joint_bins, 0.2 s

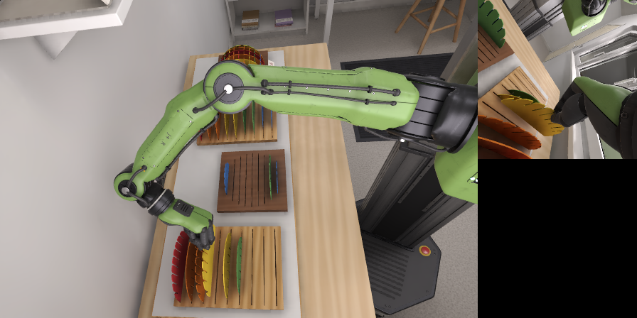R joints -47 113 61 87 14, 424 -488 178, 43 27 -86, -35 93 12, 0, tips 15 39 125, 17 52 126, 7 44 67, -10 41 59. Torso joints 709. Base. Camera 508 -243 843, -41 -35 -84, -44 88 -15

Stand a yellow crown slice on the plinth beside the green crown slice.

128 128 128 128 128 0 128 128 128 128 128 128 128 128 128 128 128 128 144 128 128 128
